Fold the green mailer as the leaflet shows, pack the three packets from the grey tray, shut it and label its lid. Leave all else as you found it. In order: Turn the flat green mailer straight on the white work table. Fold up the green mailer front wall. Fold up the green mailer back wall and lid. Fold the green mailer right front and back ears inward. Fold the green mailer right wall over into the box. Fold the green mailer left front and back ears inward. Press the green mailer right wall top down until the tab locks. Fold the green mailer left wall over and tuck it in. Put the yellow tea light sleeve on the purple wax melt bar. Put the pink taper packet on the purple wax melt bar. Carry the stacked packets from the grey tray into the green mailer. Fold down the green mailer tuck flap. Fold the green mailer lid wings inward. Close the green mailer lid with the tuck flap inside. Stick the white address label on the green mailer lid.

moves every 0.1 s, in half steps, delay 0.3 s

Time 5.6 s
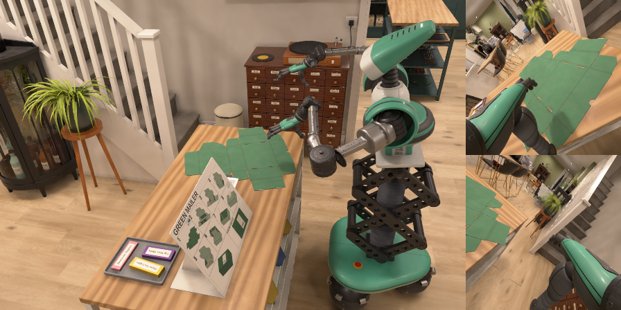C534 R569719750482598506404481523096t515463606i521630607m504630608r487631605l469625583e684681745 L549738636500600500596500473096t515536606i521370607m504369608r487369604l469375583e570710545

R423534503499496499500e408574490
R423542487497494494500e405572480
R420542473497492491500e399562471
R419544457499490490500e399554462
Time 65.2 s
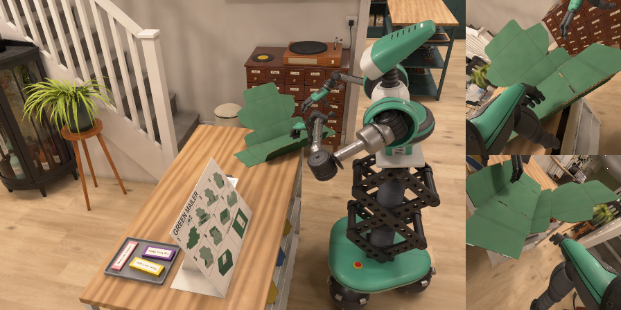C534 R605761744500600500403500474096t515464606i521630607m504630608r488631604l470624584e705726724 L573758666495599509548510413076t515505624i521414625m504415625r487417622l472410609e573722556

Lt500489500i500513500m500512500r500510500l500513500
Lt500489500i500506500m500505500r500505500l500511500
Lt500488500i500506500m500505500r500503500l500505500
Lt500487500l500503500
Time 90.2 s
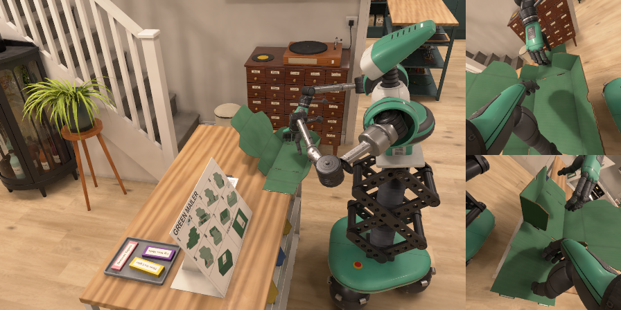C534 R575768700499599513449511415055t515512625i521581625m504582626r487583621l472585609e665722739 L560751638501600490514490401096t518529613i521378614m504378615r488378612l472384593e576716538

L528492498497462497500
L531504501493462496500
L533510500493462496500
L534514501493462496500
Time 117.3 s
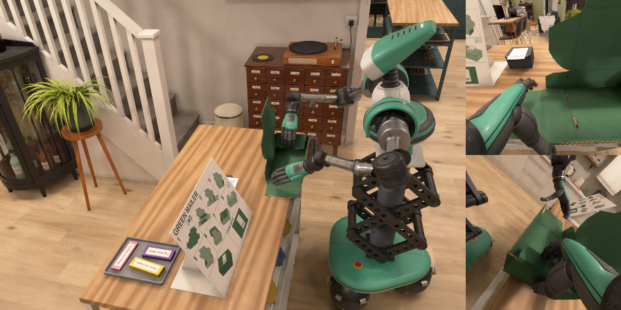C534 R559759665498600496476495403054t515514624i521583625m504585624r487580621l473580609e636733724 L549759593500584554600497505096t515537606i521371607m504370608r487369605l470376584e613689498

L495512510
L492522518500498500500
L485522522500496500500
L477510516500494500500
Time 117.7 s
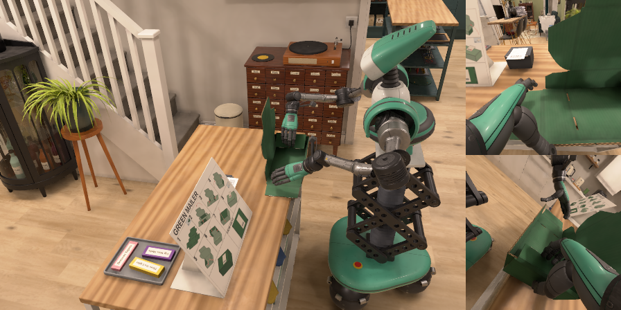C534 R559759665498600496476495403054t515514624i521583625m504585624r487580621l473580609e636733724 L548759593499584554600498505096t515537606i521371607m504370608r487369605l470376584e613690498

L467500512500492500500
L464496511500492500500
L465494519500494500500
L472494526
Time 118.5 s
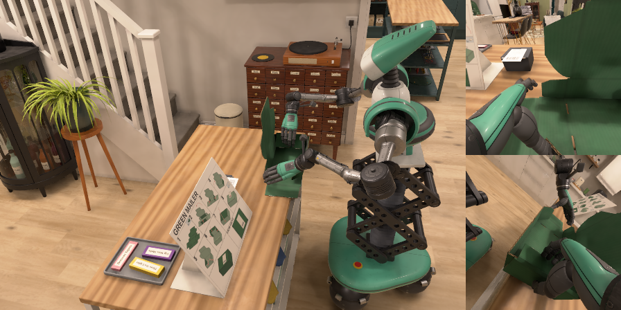C534 R559759665498600496476496403054t515514624i521583625m504585624r487580621l473580609e636733724 L539761600496584554599497511096t514537606i521371607m504370608r487369605l470376584e606703502

L501500524500526500500
L503502524500526500500
L505502523500526500500t501500500
L505502523500526500500t501497503m500503503r500503503l501503504
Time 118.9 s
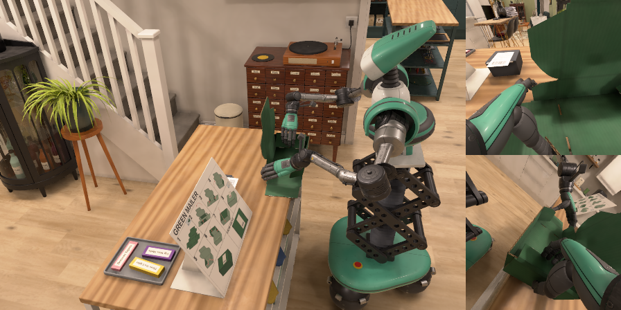C534 R559759665498600496476496403054t515514624i521583625m504585624r487580621l473580609e636733724 L539761605505584554600498495096t515536606i521371607m504370608r487369605l470376584e604706504

L505500514500516500500t501496504m500508507r500509507l502508509
R503520506504500496500i500496500m500497501 L503500506499506499500t501500500m500512510r500513510l502511511
R501514504493500498500t500503500i500497500r501500500l500501500 L503498500m500512509r500512509l501505505
R501506504482500501500t500499500i500498500r500502500l500503500 L503498500t500496502i500504502m500498497r500499499l500498498
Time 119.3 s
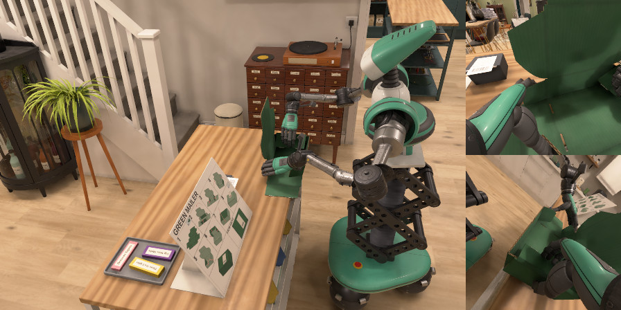C534 R559759665498600496476496403054t515514624i521583625m504585624r487580621l473580609e636733724 L540761609514584553597498477096t515535608i521370606m504372610r487371607l470378587e602707506

R500500503474500505500t500497500i500500501m500498501r500503500l500505500 L503496500i500503502r500496497
R500492500474500505500 L503496500t501492506i500505504m500497497r500498499l500499499
R500492497481500504500m500498500 L503496497t501495504r500501501
Ri500499500 L503496497t501498502
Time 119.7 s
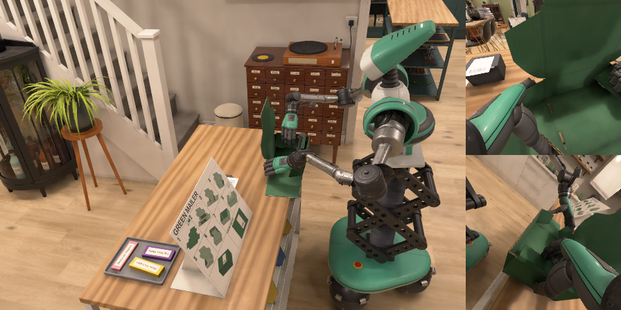C534 R559759665497599487476487404055t515513624i521582625m504584625r487581621l473582609e638734725 L541761609515584552597497476096t514533609i521372608m504379616r487379613l471383592e601707506

Ri500500499m500499500r500498500l500498500 Lr500502501
Rt501508500i500498500r500495500l500495500 Lt500499501i500502502l500501501
Rt501512500i500496500m500498500 Lm500501500
Lt501499501i500503502m500501501r500501501
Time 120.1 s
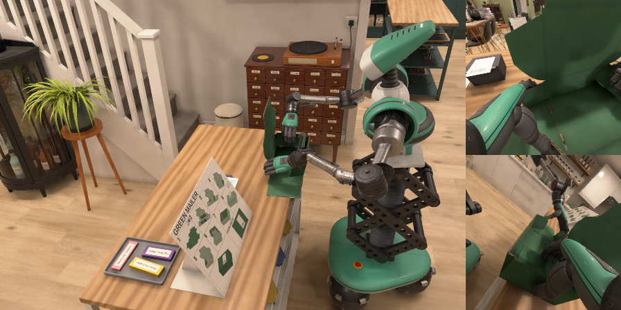C534 R559758664495597477477476406059t515509624i521582626m504582625r487583621l473585609e641736724 L541760609515584552597497476096t515528613i521375611m504378615r487379613l472383592e602706505

Rt500508499m500497499r500498500l500498500 Lt501499501m500501501l500501501
Rt500505500i500499500m500498500 Lm500501501r500501501
Rt499503500m500499500 Lt501498501i501503502m500502501r500502501l500502502
Rt499502500i500501500 Lm500502501r500502501l500503503
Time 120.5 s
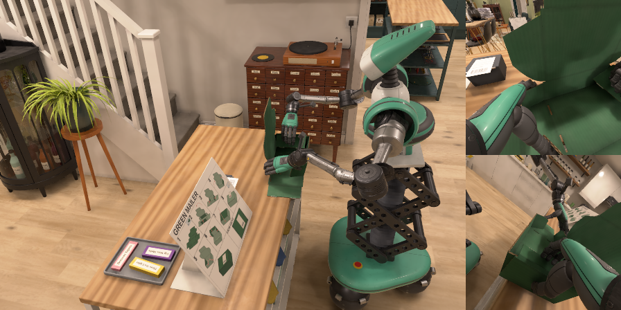C534 R559758664495597477477476406053t515513625i521580626m504581625r487578621l473580609e641736724 L541760608515584552597497476096t514528614i520376612m504379615r487381614l471384593e602706505

Lt502497501i500503502m500502501r500502501l500503503
Rm500501500 Lt502497501i500503502m500502501l500503502
Lt501497501i500504502m500502501
Rt500502500 Lt501495503i500503502m500502502r500501500l501500500
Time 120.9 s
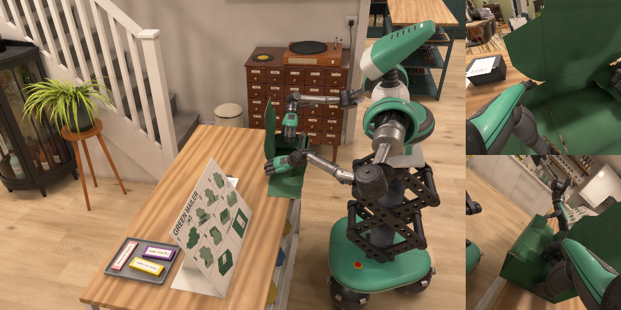C534 R559758664495597477477476406054t515511625i521581626m504581625r487577621l473579609e641736724 L541760608515584552597497476096t514526614i521378613m504381616r487383615l471386595e602706505

Li500503502
R500500500503500500500t501505500i500499500m500499500 Lt501495503i500503502m500502501
R499504499511498498500t501512499i500495500m500497500 Lt501495502i500504502m500502501r500499500l500501500
R500508497519496496500t501520497i500491499m500495499 Li500503502m500501501l500501500
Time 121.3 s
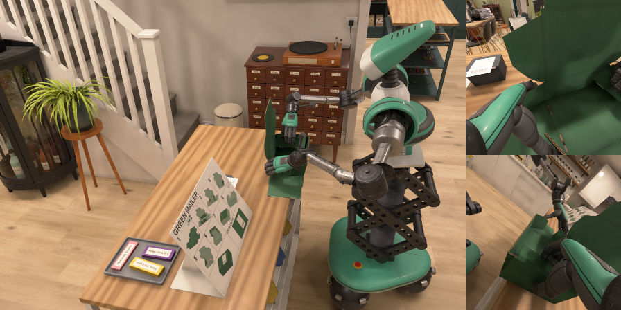C534 R559758664495597477477476406055t515511625i521581626m504581625r487577621l473579609e641736724 L541760608515584552597497476096t514523616i521380614m504383618r487384616l472390598e602706505

R499512496521496494500t501521497i500491499m500495499 Lt500503499i500498499m500495497r500495497l499495496
R500510494520498495500i500491499m500494499r500499500 L499498493t499511494i500492494m500488492r500492494l498488489
R500508497513498496500t500511498i500494499r500496500l500496500 L494486464t499515490i500489492m500487490r500489491l498489489
Rt499507499i500497499m500497500 L491472437499500501500t501505498i500498499m500505504r500506504l501501501
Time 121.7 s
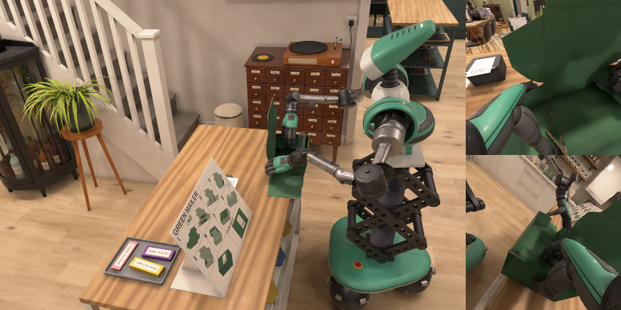C534 R559759665496599485478485404047t515516624i521578625m504579625r487577621l473579609e639735724 L541760608515584552597497476096t514520617i521381615m504385619r487383616l472389597e602706505

Rt499504500i500499500 L496462428493502501500t503500500i500499500m500512509r500512509l501502502
Rt499503500m500499501r501500500 L508456444487504501500t502499500l501501501
Rt499503500i500500501r500501500 L529448478474508502500t501494503i500504502m500499498r500499499l500501501
Rt499503499 L546446512466510502500t500487507i500509505m500499498r500497498l500501501
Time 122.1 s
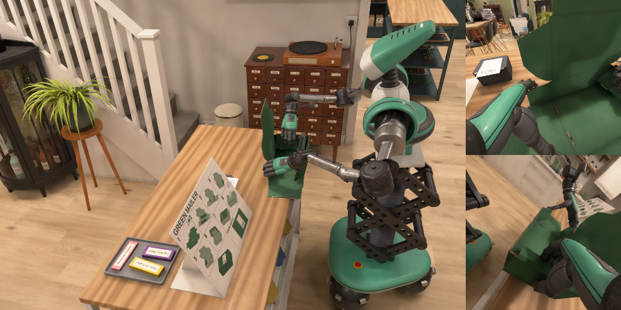C534 R559759664498600492479491403045t515517624i521576625m504578624r487574621l472575609e636733724 L540756600515584551597498476096t513532612i521374610m504378616r487379613l471382592e605700502

Rt499502499i500501500 L554450535462510503500t500487507r500498498
L554462546463510504500t500502499i500500501m500503503r500504503l500503503
Rt499501500 L549478561469510505500t500502499i501503503m500508506r500510506l500508507e429560547
Rt500501500 L544492574473508503500t500495504i500508507m500511507r500512505l500511508e413570568
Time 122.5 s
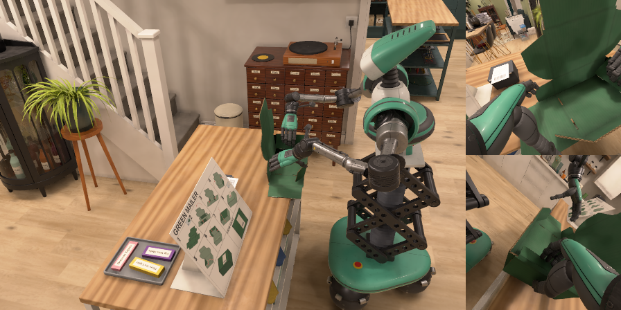C534 R559759664498600492479491403047t515516624i521578626m504578625r487575621l472575609e636733724 L547747596516593534596494472096t515523617i521380614m504382618r487383616l472384593e609693500

L542498581476508503500t500490506i500511507m500512504r500513503l500510507
Rm500499500 L544500582477508505500t500491505i500512507m500512502r500511501l501509506
L542500581477506505500t500491503i500513504m500511500r500512500l501508504
L541510577479504506500t500488502i500512503m500512500r500512500l500506503
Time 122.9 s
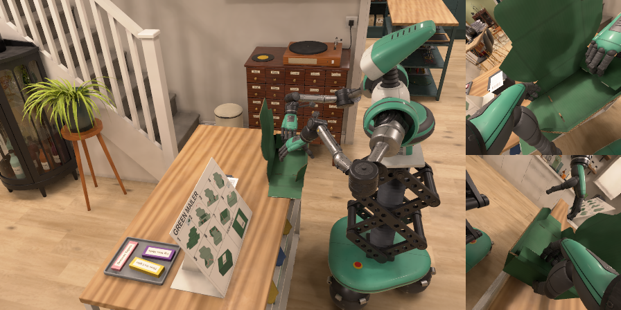C534 R559760664498600492479492403049t515515624i521578625m504579625r487575621l472575609e636733724 L557743608514598513594491468096t515520620i521385620m504392624r487394621l472394601e596704508

L536534565487504509500t500489501i500508501m500512500r500511500
L531556551495502510500t500492500i500509500m500506500r500505500
L521572535501502510500t500491500i500512500m500505500r500503500l500503501
L510580523504500510500i500510500m500504500l501507503e514528506
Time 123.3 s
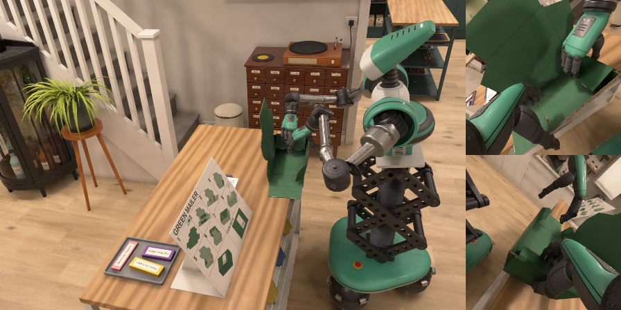C534 R559760664498600492479492403049t515515624i521578625m504579625r487575621l472575609e636734724 L565744623510599498593490466086t515506624i521402625m504408625r487410622l472403606e580715530

L500586511504500510500t500493500l501509503
L493578504m500501500
L496554501t501483500i500508500m500504500
L496526501501500501500t500498500i500501500m500501500
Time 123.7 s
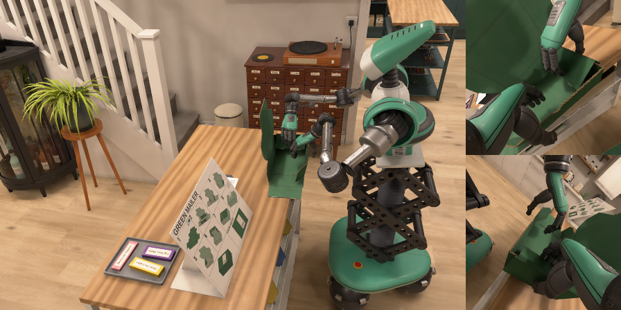C534 R559760664498600492479492403049t515515624i521578625m504579625r487575621l472575609e636733724 L568759630503600499594497465066t515496624i521414625m504415625r488415622l472408608e579722537

L497514500m500499500
L499514499m500498500
L499516499i500497500
L497520500499500496500
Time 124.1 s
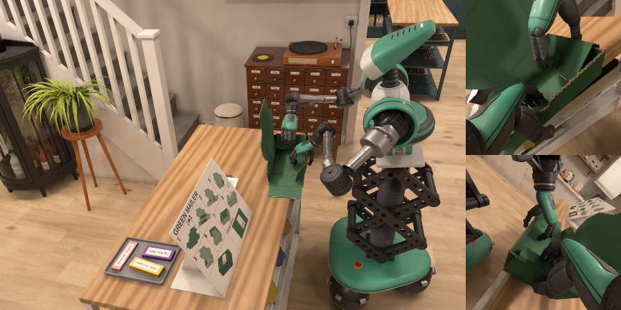C534 R559760664498600492479492403049t515515624i521578625m504579625r487575621l472575609e636733724 L567768630500600499594499465054t515487624i521418625m504417625r488415622l473413610e582726536

L496516501495500486500i501496500
L494514500491500478500i501495501m500497501
L493512501488500473500i501494501m500496501
L493512501488500473500i501493501
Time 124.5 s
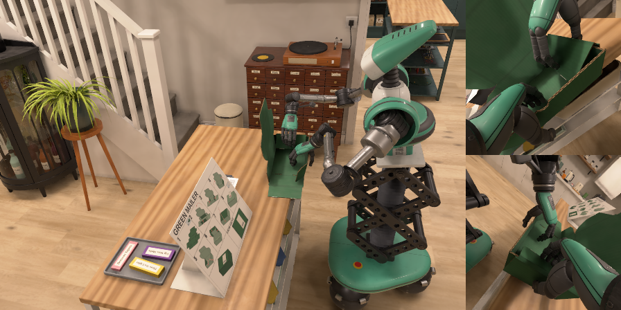C534 R559760664498600492479492403049t514515624i521578625m503579625r487575621l472575609e636733724 L567769630500600501594501465058t515491624i520419625m504418624r488415622l473413610e582726535

L493512501487500471500t500498501
L492512500488500470500i502492501m501496501
Rt501502500 L493512501488500470500t500497501e485494519
L494512500490500471500i502490501m500495502
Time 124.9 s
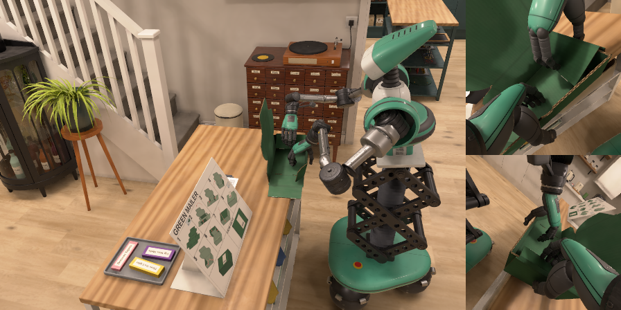C534 R559760664498600492479492403049t514515624i521578625m503579625r487575621l472575609e636733724 L566767631513599496593487466061t515493624i520418625m504417625r488415622l473413610e581725538

L496512501487502471500i502489501
L497512500488502473500t500499500i502488501
L500514500i502487500
Lm500494501
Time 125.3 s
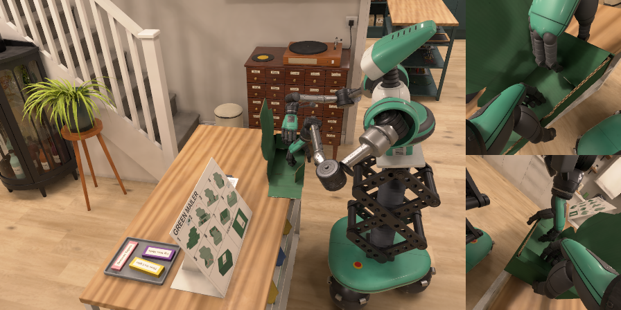C534 R559760664499600492479492403048t515515624i521578625m504578625r487575621l472575609e636734724 L565766631528596491590471467057t515490625i521420625m504417625r488415622l473413610e578724541

Li502486499
Li502486499
Lt500498499i502485499m499495501
Li502485499
R497502500 Lm499495501
Li502484499
Li502484499
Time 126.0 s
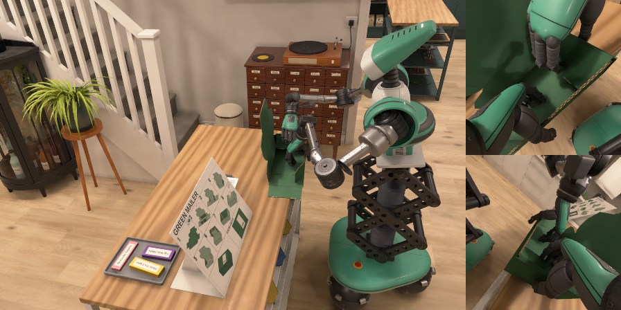C534 R559760664499600492479492403048t515515624i521578625m504578625r487575621l472575609e636733724 L565765631534593487587463467058t515490624i521419626m504416625r488415622l473413610e576723544

R499500499
L501518499496500493500i502485499
R499502499
Rt501502500 Lt499500501
hold
Rt501503500 Lt499500501i501485499
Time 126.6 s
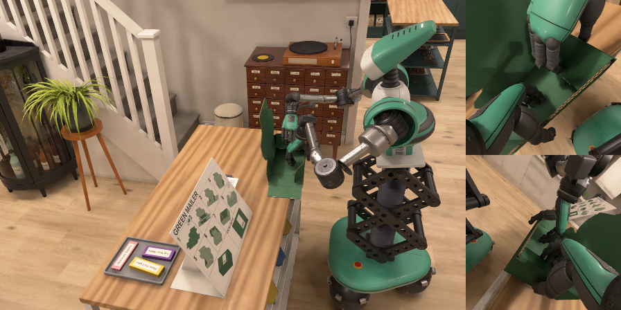C534 R559760664498600492479492403049t514514624i521578625m504578625r487575621l472575609e636733724 L565765631535593488587463467059t515490624i521416625m504415625r488415622l473413610e576723544

R497506500507500499500t502508500i500497500m500498500
R497510497514500498500t502514499i500494500m501497500r500499500 Lt500499500
R497514497520498495500t502520497i500491499m501495499r500498500
R499516499523498492500t502520497 Lm501496500
R497514500517500495500t502522496i500491498m500494499r500498500l500498500 Lt501499499
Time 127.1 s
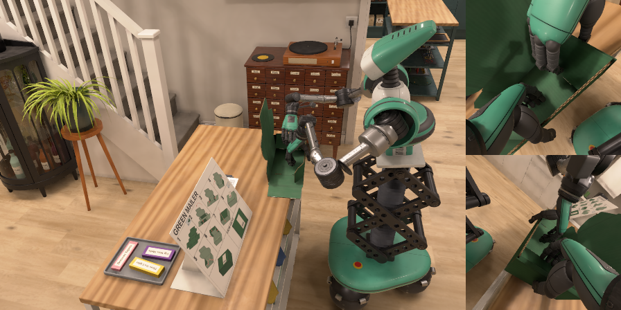C534 R559760664499600495479495402047t515515624i521577625m504578625r487575621l472575609e635733724 L565765631535593488587463468061t514491625i521416625m503415625r488415622l473413610e576723544

R497512500509500497500t502522495i500491498m500493499r500498500 Li501485498
Rt502520496i500492499m500494500l500498500 Li501484499
Rt502517497i500495500m500496500r500498500
Rt502514497i500496499
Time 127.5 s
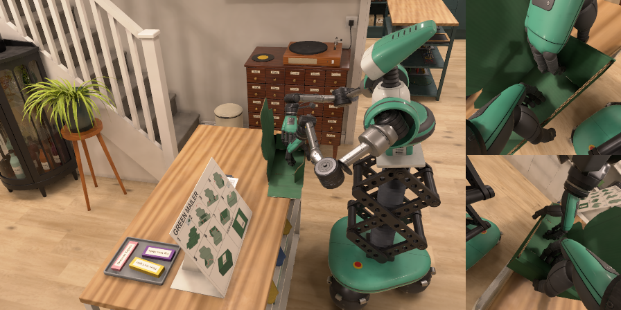C534 R559761664501600508479508402041t515518624i521574625m504575624r487573621l472574609e631731723 L565765631535593488587463468060t515490624i521416625m504414625r488415622l473413610e576723544

Rt501511498i500498499m500497500 L502518496497500497500i501485499m500498501
Rt501510499i500498500 L503518494501500507500t500500501
Rm500498501 L507518493505500517500m500499501
Rt501511498 L509516492506500524500
L507512493508500526500
